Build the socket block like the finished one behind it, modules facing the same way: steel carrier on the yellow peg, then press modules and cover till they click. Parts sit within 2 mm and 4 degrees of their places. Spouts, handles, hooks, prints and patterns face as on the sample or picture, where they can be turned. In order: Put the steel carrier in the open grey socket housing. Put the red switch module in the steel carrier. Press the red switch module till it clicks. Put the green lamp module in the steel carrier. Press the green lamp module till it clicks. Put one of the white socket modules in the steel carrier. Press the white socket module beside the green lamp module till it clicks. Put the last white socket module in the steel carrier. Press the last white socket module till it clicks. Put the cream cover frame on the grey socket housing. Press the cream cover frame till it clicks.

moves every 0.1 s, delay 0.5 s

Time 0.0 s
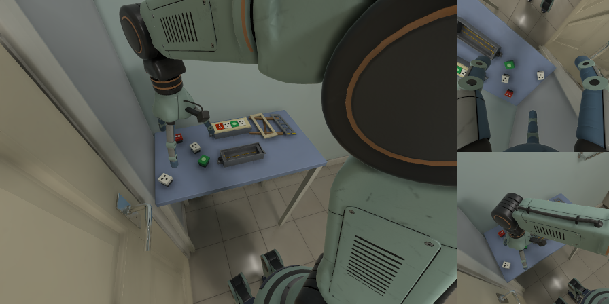C549 R466585331500600500409500459142t500418647i571541647m429541647e527512270

hold
B502498499
B507492497
B515485494
B522478491
B527472488
B531468487
B532467486
B531468486
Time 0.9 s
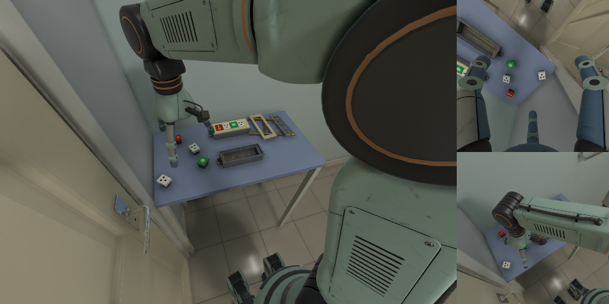C549 R466585331500600501409500459142t500418647i571541647m429541647e528512271

B528470487
B524475490
B519480492
B512487495
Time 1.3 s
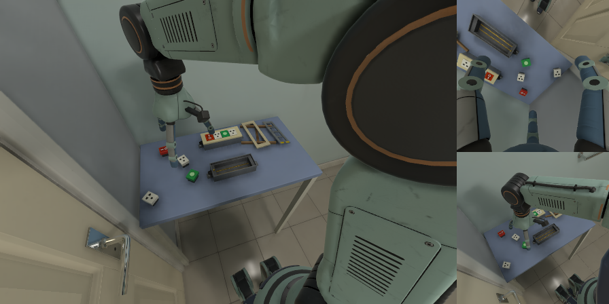C549 R466585330500600500409500459142t500418647i571541647m429541647e527512269

hold
hold
hold
hold
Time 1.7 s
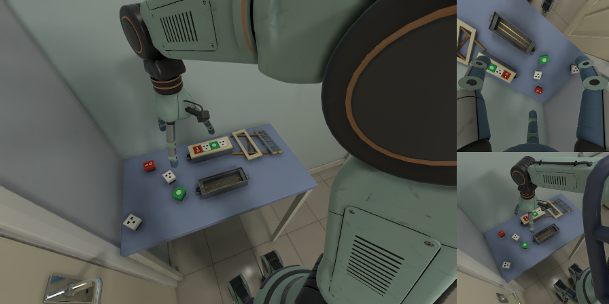C549 R466585330499600500409500459142t500418647i571541647m429541647e527512268

hold
hold
hold
R508504506500502500500t500505500i495497500m505497500
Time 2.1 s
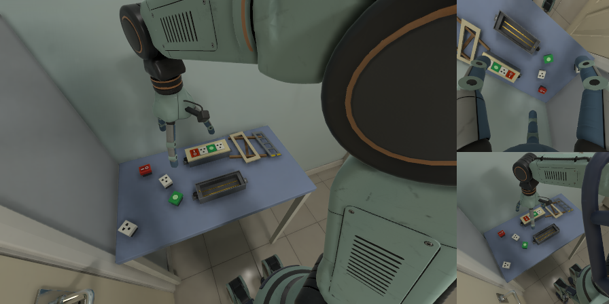C549 R466585331500600500409500459142t500418647i571541647m429541647e528512270

R517508513500506500500t500512500i490494500m510494500
R525511519499515501500i490494500m510494500
R530513523499524502500t500509499i491495499m509495499
R531514524499530502500t500506500i491495500m509495500
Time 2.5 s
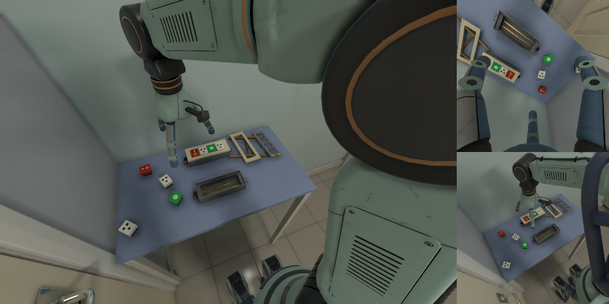C549 R466585331500600500409500459142t500418647i571541647m429541647e527512270

R529513522498532502500t500506500i490495500m510495500
R528513521498534502500t500506500i490494500m510494500
R528513522497534502500t500507500i490494500m510494500
R528513522497533501500t500507500i490494500m510494500
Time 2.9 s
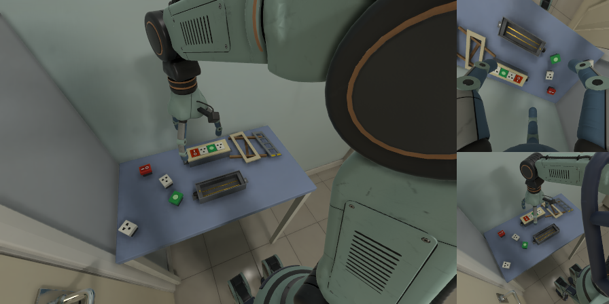C549 R475589337498600499403498475124t500430647i561535647m439535647e529512270

R528514521497533501500t500508500i490494500m510494500
R528513521497533501500t500508500i490494500m510494500
R528513521496532501500t500509500i490495500m510495500
R528513522495533501500t500509500i496497500m505497500
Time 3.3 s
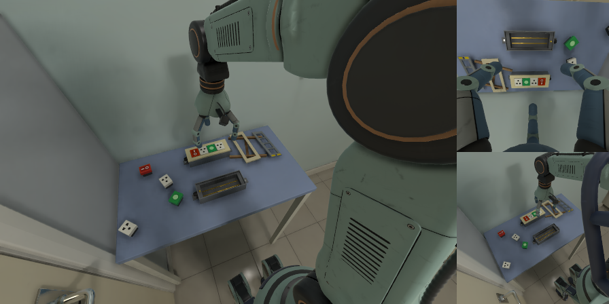C549 R487594346494600498403495523102t500437647i549529647m451529647e531512273

R528513522495533501500t500511500i496498500m504498500
R528513521495532500500i499499500m501499500
R528513521495532500500t500507499i487493497m512493497
R527513521495533500500t500504500i499499500m501499500
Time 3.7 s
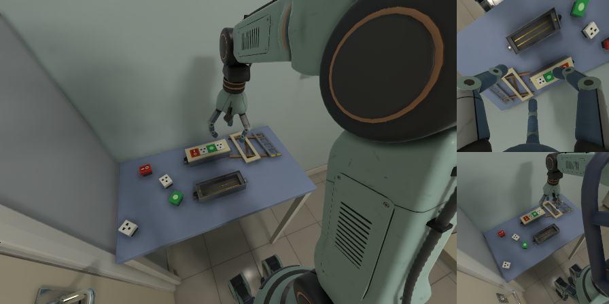C549 R501601356490599496430496572074t500448647i536521647m464521647e532515280

R527514521494533500500t500510498i489494497m511494497
R527515521494532500500t500502500i505503501m495503501
R527518521493533500500
R525519519493532500500t500497501
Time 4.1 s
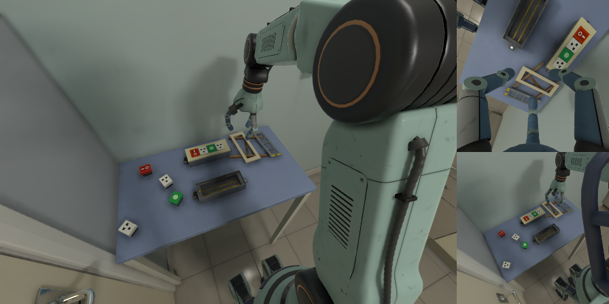C549 R513606366486599494473502596060t500459647i532518647m469518647e534518288

R525521518492532499500
R523522518492532499500
R522525517492532499500
R520529515492532499500
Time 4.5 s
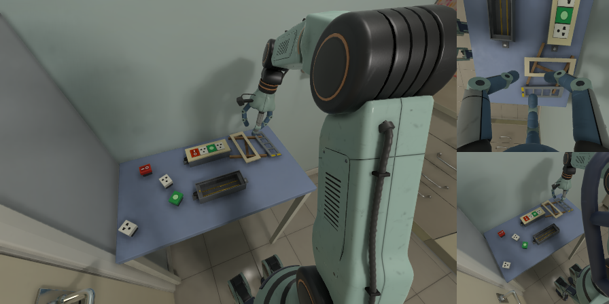C549 R525613375481598492522512597053t500464646i529517646m471517646e538524298

R517532513492531499500
R514537510493525499500
R510541508495518499500
R505534504498509499500
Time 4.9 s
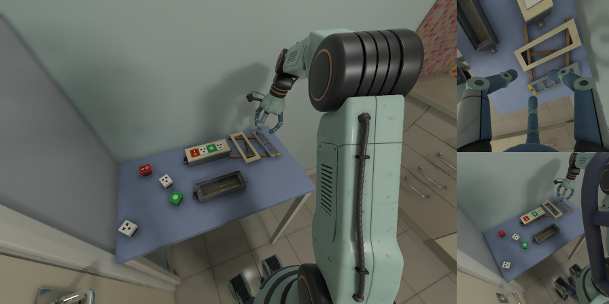C549 R535623382477597489564523573059t500463646i532519647m468519647e543532308

R503523501
R501511500
hold
hold
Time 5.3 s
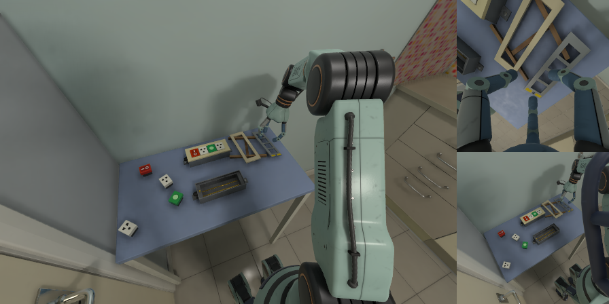C549 R541639387474596488586529541059t500463646i532519647m468519647e547541317

hold
hold
R500508499
R501515499501500500500
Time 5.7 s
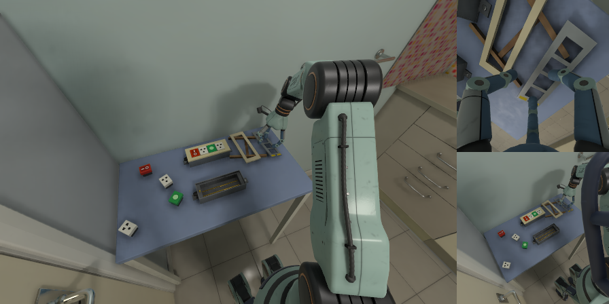C549 R542645387474596488588529539059t500463646i532519647m468519647e547544319

R501518499
R500515499
R500509500
R500503500
hold
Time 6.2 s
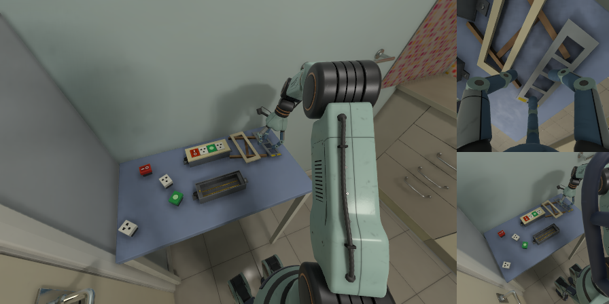C549 R542647387474596489588528539059t500463646i532519647m468519647e547544320

Rt500506500i495497500m505498500
Rt500512500i490494500m510495500
Rt500512500i490494500m510495500
Rt500499500i499500500m501500500
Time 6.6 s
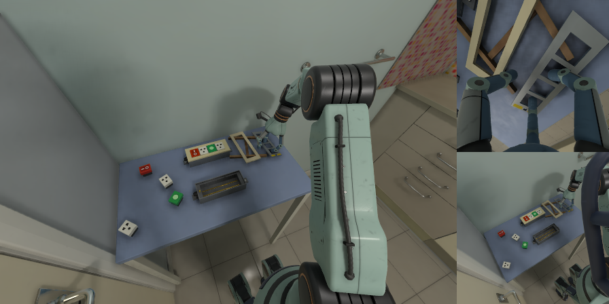C549 R542652387474596489588528539059t500463646i532518646m467518646e548546321

Rt500499499i495499498m505499498
Rt500502498i490497496m510496496
Rt500506497i487495495m512495495
Rt500505498
hold
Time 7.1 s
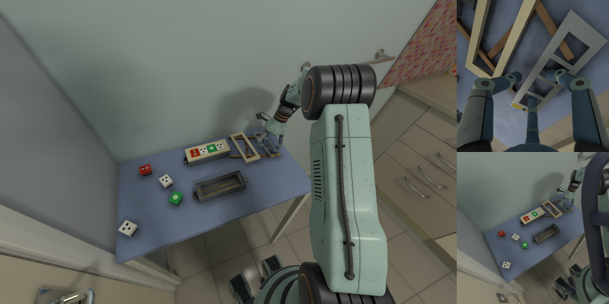C549 R542652387474596489588528539045t500473647i529514647m471515647e548546321

hold
hold
hold
R500489500
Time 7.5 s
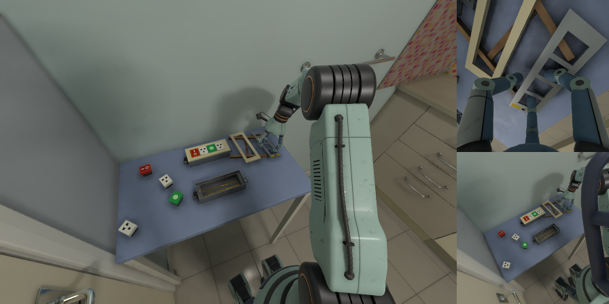C549 R542653387474596489588528539043t500474645i528513646m472513646e548546321

R499478499500499500500m511498497
R494471494500493500500
R488470489500484500500
R485475488500474500500
R485485488499468500500
